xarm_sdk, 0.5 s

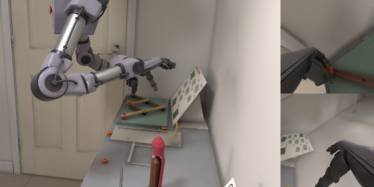R 351 -149 346, 70 8 -71, 60 48 64, 96, tips 15 -12 123, 26 105 124, 5 106 125, -16 106 122, -40 102 103. L 423 532 59, -1 0 -100, -40 -92 0, 17, tips 15 -32 123, 22 -65 125, 5 -64 124, -11 -40 60, -27 -38 54. Base. Camera -109 -1347 690, 28 91 -31, 96 -28 6
right.set_servo_cartesian([350.8, -149.4, 345.9, 137.8, 16.9, 114.2])
right.set_gripper_position(850)
right.move_thumb(15.0, -12.1, 123.1)
right.move_index(25.9, 105.5, 124.4)
right.move_middle(5.0, 106.4, 125.3)
right.move_ring(-16.1, 106.2, 121.7)
right.move_little(-39.7, 102.0, 103.2)
left.set_servo_cartesian([423.4, 532.3, 59.3, -180.0, 0.5, -23.7])
left.set_gripper_position(154)
left.move_thumb(15.2, -32.2, 123.4)
left.move_index(22.1, -65.2, 125.0)
left.move_middle(5.0, -64.0, 124.2)
left.move_ring(-11.4, -39.9, 59.6)
left.move_little(-27.2, -37.8, 54.5)
base.move(0.0, 0.0, 0.0)

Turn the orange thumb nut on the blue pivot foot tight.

right.set_servo_cartesian([350.8, -149.1, 345.8, 137.7, 16.9, 114.1])
right.move_index(25.9, 105.4, 124.4)
right.move_middle(5.0, 106.3, 125.3)
right.move_ring(-16.1, 106.2, 121.8)
left.set_servo_cartesian([422.6, 533.4, 59.2, -180.0, 0.3, -78.1])
left.set_gripper_position(28)
left.move_thumb(16.4, -46.6, 119.1)
left.move_index(21.1, -56.8, 122.7)
left.move_middle(5.0, -57.3, 122.0)
left.move_ring(-11.5, -41.3, 56.6)
left.move_little(-27.3, -39.5, 51.5)
base.move(0.0, -0.1, 0.0)
